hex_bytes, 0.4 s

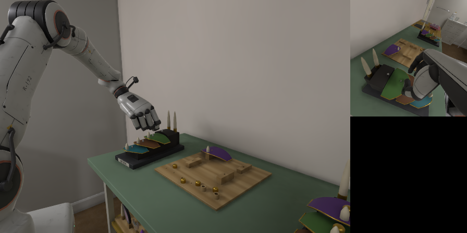R -113 259 875, 25 94 22, 70 -2 -71, 11, tips 25 43 155, 25 90 157, 9 62 105, -14 57 91, -30 54 83. Camera 379, 0 22 98, 100 1 0

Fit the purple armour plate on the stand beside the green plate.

9BFBA38507F68157CFEB380080080080080080080080080080080180D7FA80E81F
